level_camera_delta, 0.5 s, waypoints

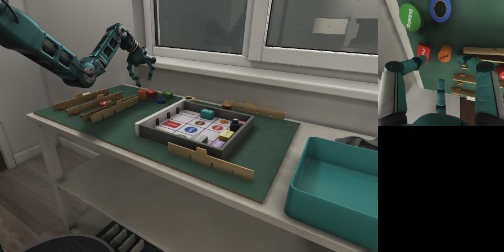R -228 298 1123, 1 97 25, -88 13 -46, 67, tips 0 -42 153, 36 21 153, -36 21 153. Base. Camera 407, 0 43 90, 100 -1 0

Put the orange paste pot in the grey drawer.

R500504500500500500489t500506500i495497500m504497500 B500500500
